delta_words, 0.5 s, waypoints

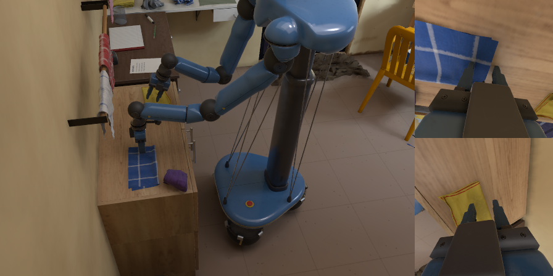R -261 1210 1498, -41 91 -7, -90 -42 -7, 40. L -296 1311 1253, 0 100 -3, -17 3 98, 43. Base. Camera 2124, 1 71 71, 100 -1 0

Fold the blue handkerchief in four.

R right 0 L near 3 close 21 B500500500
